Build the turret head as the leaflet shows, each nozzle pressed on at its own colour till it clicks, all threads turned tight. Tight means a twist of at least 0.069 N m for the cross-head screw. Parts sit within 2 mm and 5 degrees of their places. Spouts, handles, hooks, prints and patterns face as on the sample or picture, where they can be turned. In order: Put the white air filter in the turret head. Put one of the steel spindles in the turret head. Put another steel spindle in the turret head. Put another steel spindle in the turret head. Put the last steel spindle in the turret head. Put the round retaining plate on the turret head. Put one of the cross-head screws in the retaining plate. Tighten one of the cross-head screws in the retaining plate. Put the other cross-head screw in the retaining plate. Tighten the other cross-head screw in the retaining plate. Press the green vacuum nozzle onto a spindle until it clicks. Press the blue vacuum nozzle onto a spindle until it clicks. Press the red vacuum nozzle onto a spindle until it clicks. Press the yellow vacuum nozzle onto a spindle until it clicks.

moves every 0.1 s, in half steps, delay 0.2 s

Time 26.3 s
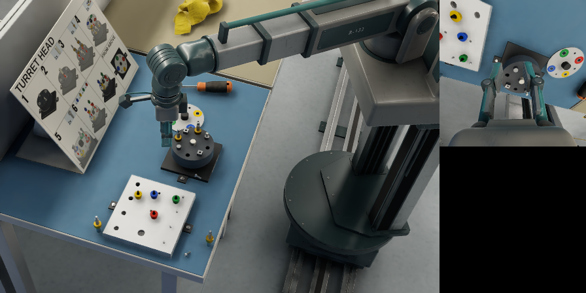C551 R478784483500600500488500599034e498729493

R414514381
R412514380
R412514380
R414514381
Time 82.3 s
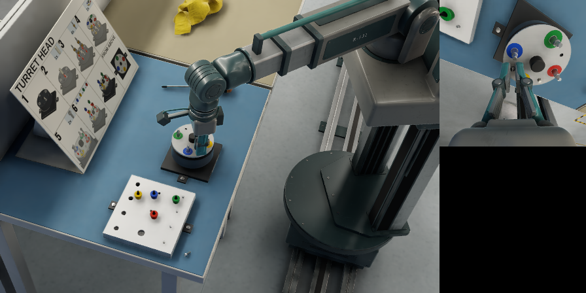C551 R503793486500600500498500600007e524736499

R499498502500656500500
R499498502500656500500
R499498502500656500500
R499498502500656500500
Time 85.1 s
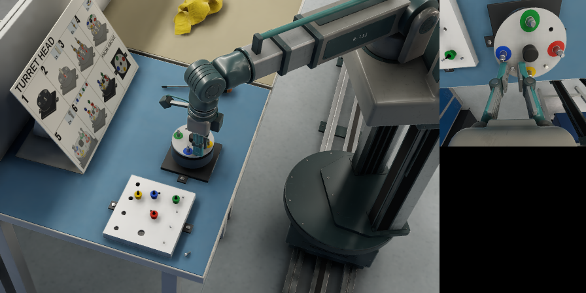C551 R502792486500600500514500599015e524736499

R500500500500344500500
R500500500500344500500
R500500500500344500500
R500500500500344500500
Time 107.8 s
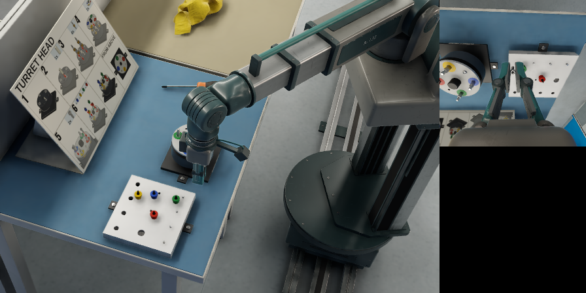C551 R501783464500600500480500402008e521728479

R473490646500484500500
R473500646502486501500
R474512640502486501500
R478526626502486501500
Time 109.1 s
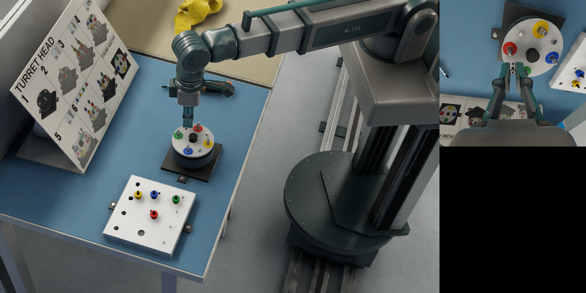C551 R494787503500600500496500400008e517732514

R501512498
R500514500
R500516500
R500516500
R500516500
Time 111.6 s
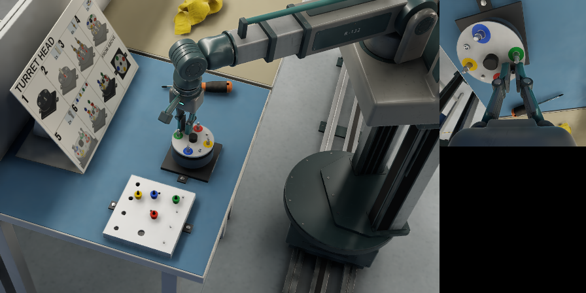C551 R493792502500600500423500564008e515736513

R500502504500656500500
R500502504500656500500
R501502505500658500500
R501502505500658500500
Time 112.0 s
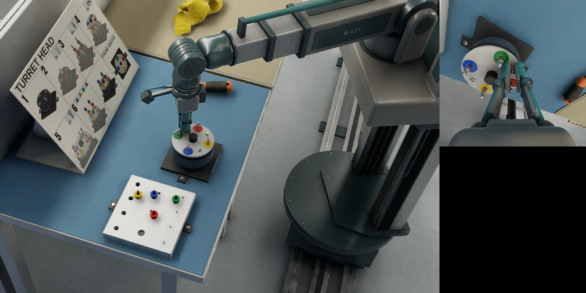C551 R492792503500600500495500600008e515736513

R504502505500658500500
R505502503500656500500
R505502503500656500500
R506502501500656500500
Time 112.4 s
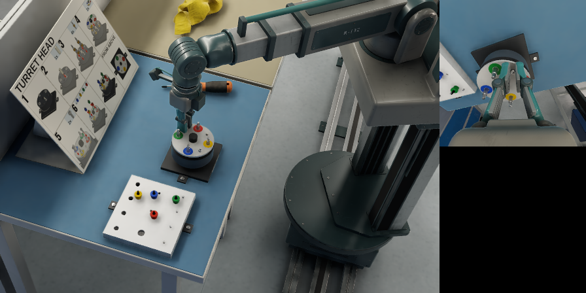C551 R492792504500600500571500570008e515736514

R506502501500658500500
R505502499500656500500
R505502499500656500500
R506502497500652500500
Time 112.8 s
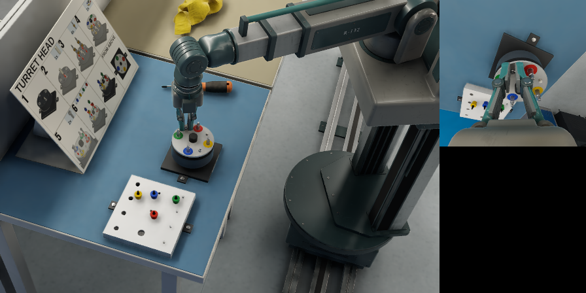C551 R493793504500600500600500494008e516736514

R505502496500630500500
R502502497500600500510
R502502497500564500507
hold
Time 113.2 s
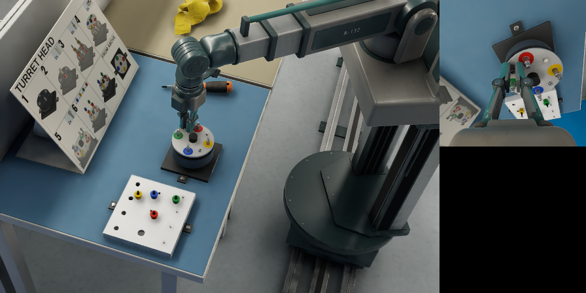C551 R494793504500600500571500429008e517736514

hold
R498502499500496500500
R495500497500454500500
R491500495500408500500
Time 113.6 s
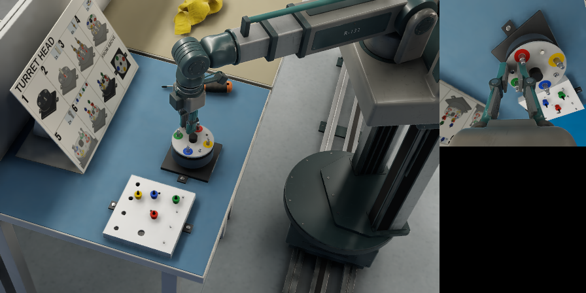C551 R494792504500600500560500420015e517736514

R491498495500372500500
R495500497500354500500
R498498499500346500500
R500500500500344500500
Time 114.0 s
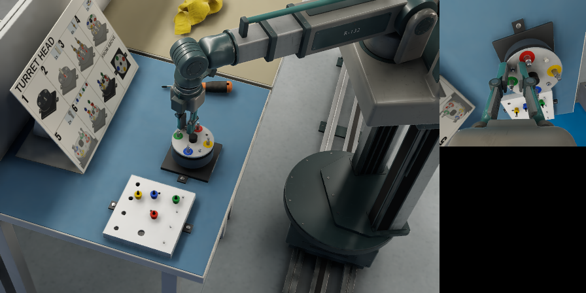C551 R493792503500600500593500464015e516736513

R500500500500344500500
R500500500500344500500
R500500500500344500500
R500500500500344500500
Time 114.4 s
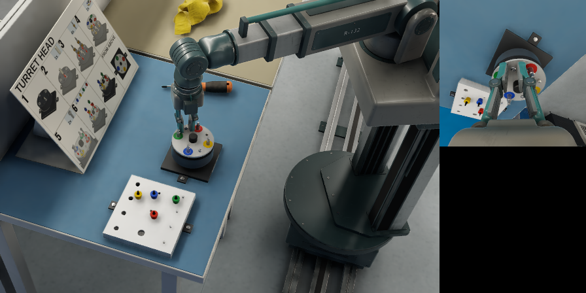C551 R493792503500600500590500544015e516736513

R500500500500344500500
R500500500500344500500
R500500500500344500500
R500500500500344500500
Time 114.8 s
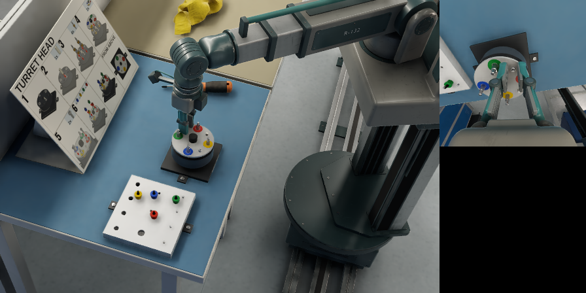C551 R493792503500600500527500596015e516736513

R500500500500344500500
R500500500500344500500
R500500500500344500500
R500500500500344500500
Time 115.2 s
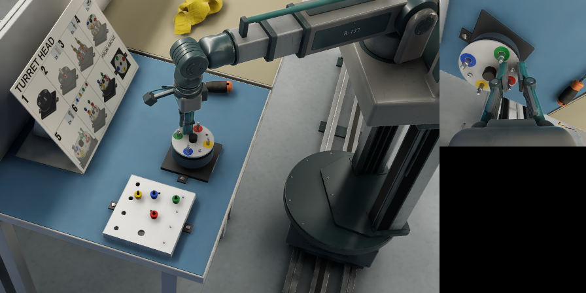C551 R493792503500600500447500585015e516736514

R500500500500344500500
R500500500500344500500
R500500500500344500500
R500500500500344500500
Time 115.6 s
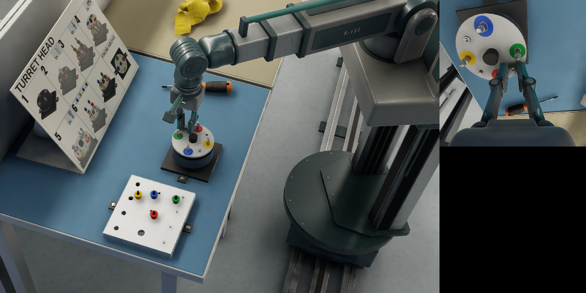C551 R493792503500600500402500518015e516736514

R500500500500344500500
R500500500500344500500
R500500500500344500500
R500500500500344500500
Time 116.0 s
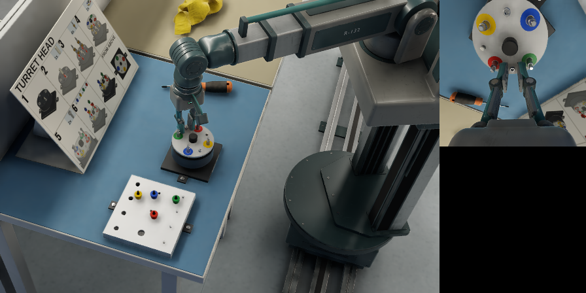C551 R493792503500600500421500439015e516736513

R500500500500344500500
R500500500500352500500
R500500500500388500500
R500500500500430500491
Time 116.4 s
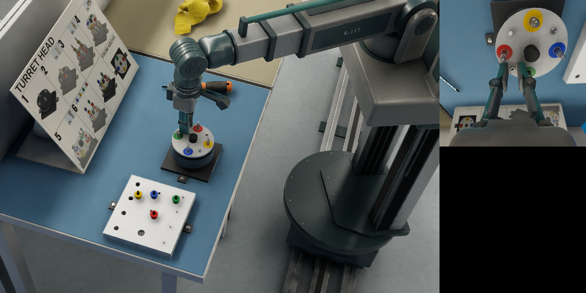C551 R493792503500600500491500400015e516736513

hold
hold
hold
hold
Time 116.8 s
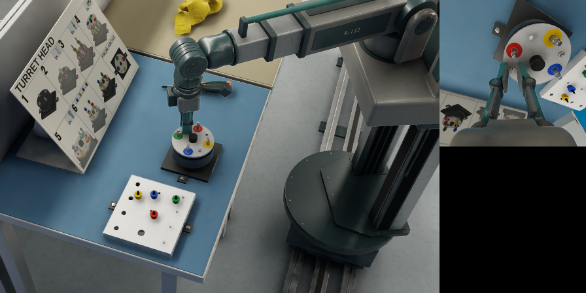C551 R493792503500600500521500402008e516736513

hold
R500500500500500500497
hold
hold
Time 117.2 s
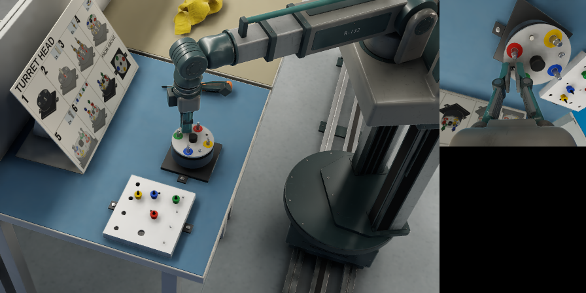C551 R493792503500600500522500402008e516736513

R500500500500546500500
R500500500500592500500
R500500500500632500500
R501498498500648500500
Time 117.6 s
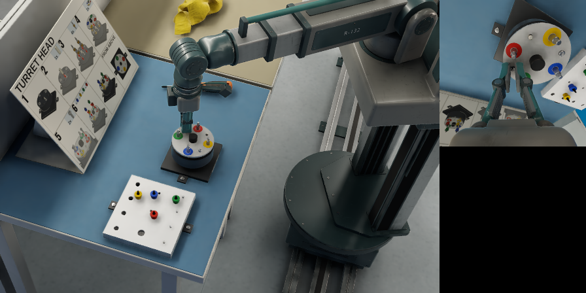C551 R493792503500600500504500400007e516736513

R501498498500654500500
R501498498500654500500
R501498498500656500500
R501498498500656500500
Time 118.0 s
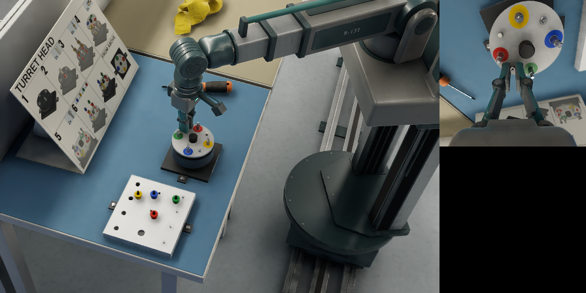C551 R493792503500600500431500427007e516736513

R499498497500656500500
R499498497500656500500
R499498497500656500500
R499498497500656500500
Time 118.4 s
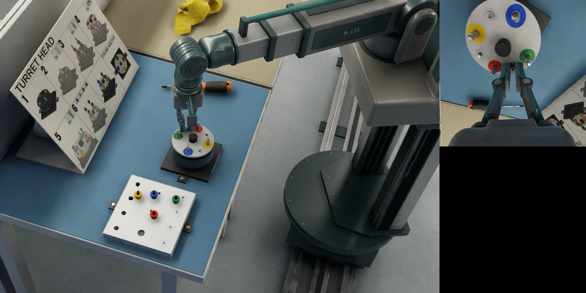C551 R493792503500600500400500502007e516736514

R499498497500656500500
R499498497500656500500
R498498499500656500500
R498498499500656500500
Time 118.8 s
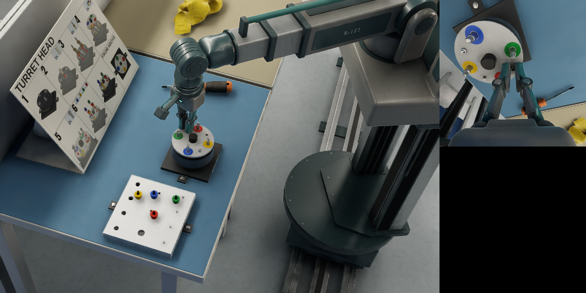C551 R493792503500600500434500575007e516736513

R498498499500656500500
R498498499500656500500
R498498499500656500500
R498498499500656500500
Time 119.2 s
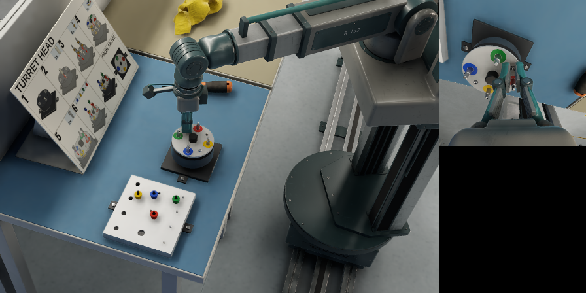C551 R493792503500600500511500599007e516736514

R498498499502656501500
R498498499502656501500
R498498499500656500500
R498498499500656500500
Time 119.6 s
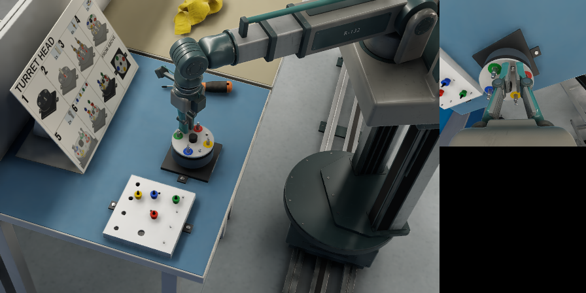C551 R493792503500600500581500558007e516736513

R498498499500656500500
R500498500500656500500
R500498500500656500500
R500498500502648501500
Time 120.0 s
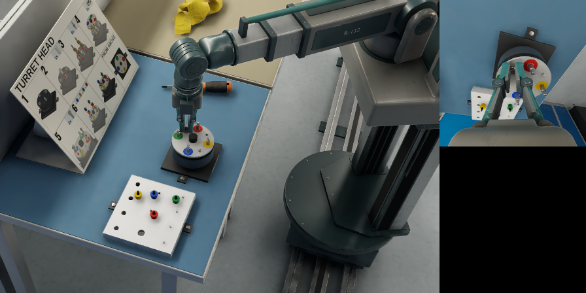C551 R493792503500600500598500479007e516736513

R500498500502612501500
R500498500500570500507
hold
hold
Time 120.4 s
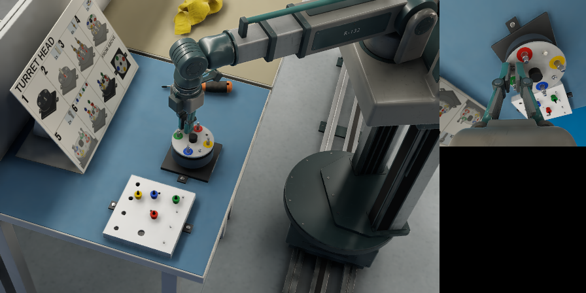C551 R493793503500600500564500423007e516736513

hold
R500500500500494500500
R500500500502454501500
R500500500500408500500
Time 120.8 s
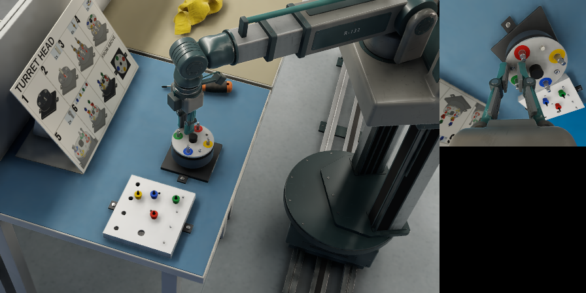C551 R493792503500600500560500420015e516736513

R500500500500372500500
R500500500500354500500
R500500500500348500500
R500500500500346500500
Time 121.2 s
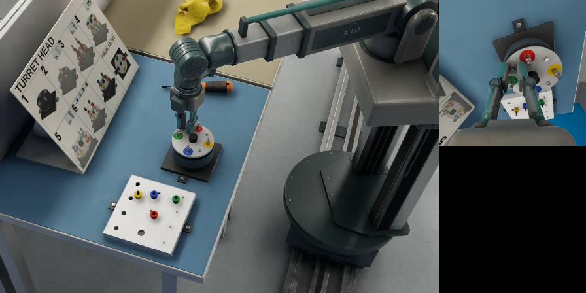C551 R493792503500600500593500464015e516736513

R500500500500344500500
R500500500500344500500
R500500500500344500500
R500500500500344500500
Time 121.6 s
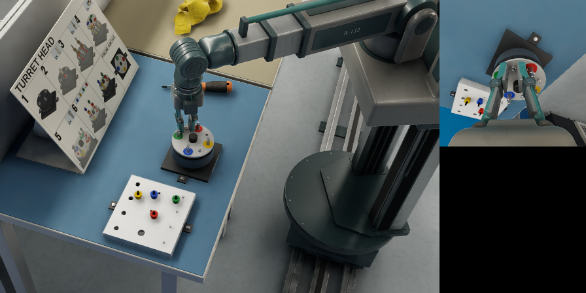C551 R493792503500600500590500544015e516736513

R500500500500344500500
R500500500500344500500
R500500500500344500500
R500500500500344500500
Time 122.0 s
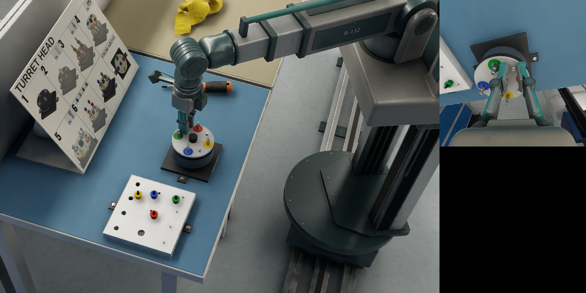C551 R493792503500600500527500596015e516736513

R500500500500344500500
R500500500500344500500
R500500500500344500500
R500500500500344500500
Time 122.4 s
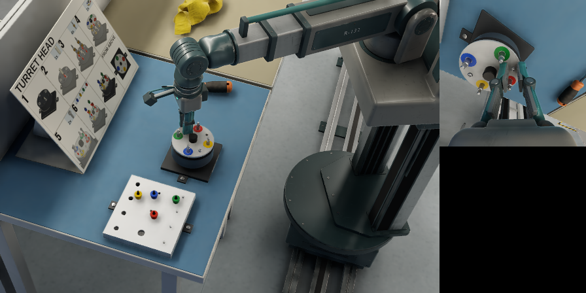C551 R493792503500600500447500585015e516736513

R500500500500344500500
R500500500500344500500
R500500500500344500500
R500500500500344500500
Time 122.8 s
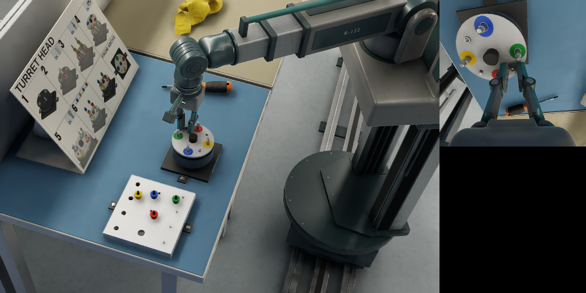C551 R493792503500600500402500518015e516736514

R500500500500344500500
R500500500500344500500
R500500500500344500500
R500500500500344500500
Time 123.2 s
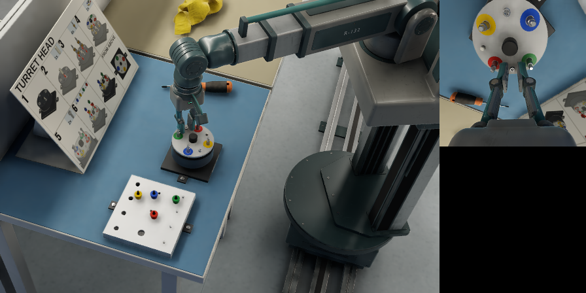C551 R493792503500600500421500439015e516736513

R500500500500344500500
R500500500500350500500
R500500500500388500500
R500500500500430500500
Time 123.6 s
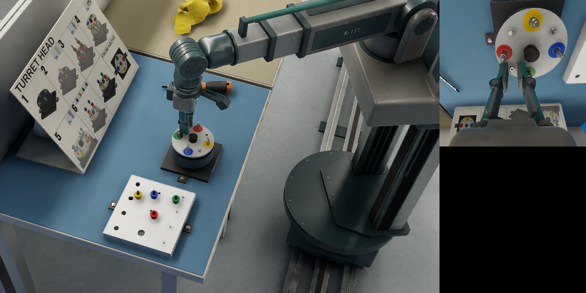C551 R493792503500600500491500400015e516736513

hold
hold
hold
R500500500500500500491
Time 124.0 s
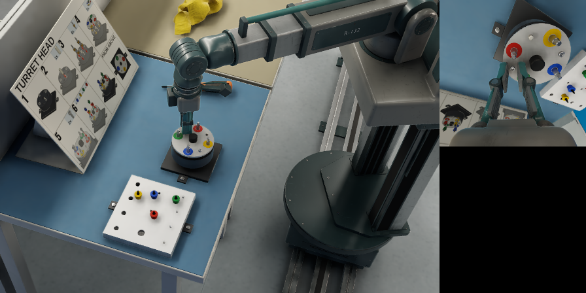C551 R493792503500600500522500402015e516736513

hold
hold
hold
hold
